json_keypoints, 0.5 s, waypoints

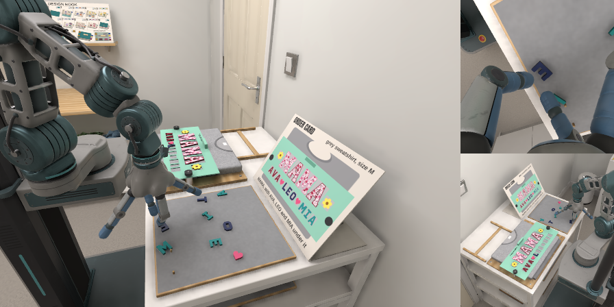R 265 -282 63, 0 1 -100, 37 -93 0, 20, tips 0 -19 158, 124 0 138, 0 19 158, -124 0 138. Base. Camera 307 -775 507, 26 83 -49, 96 -28 2
{"arm": {"points": [265.2, -282.6, 182.7, 257.9, -263.6, 62.8, 272.7, -300.4, 62.6], "thumb": [0.0, -19.4, 157.7], "index": [124.0, 0.0, 138.1], "middle": [0.0, 19.2, 157.7], "ring": [-124.0, 0.0, 138.1]}, "base": [0.0, 0.0, 0.000]}

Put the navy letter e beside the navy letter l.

{"arm": {"points": [276.5, -276.6, 150.2, 269.1, -258.0, 30.2, 284.1, -295.0, 30.2], "thumb": [0.0, -19.5, 157.1], "index": [124.1, 0.0, 137.7], "middle": [0.0, 19.1, 157.7], "ring": [-124.1, 0.0, 137.7]}}
